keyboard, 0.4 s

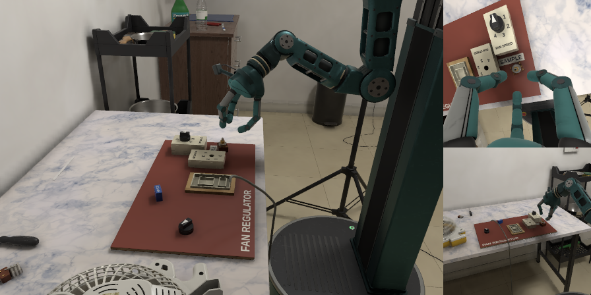R 32 393 883, -33 94 -3, 73 27 63, 42, tips 0 -29 152, 25 15 152, -25 15 152. Camera 1186, 1 47 88, 100 -1 0

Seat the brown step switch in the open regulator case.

> a14 f7 s3 i1 l8
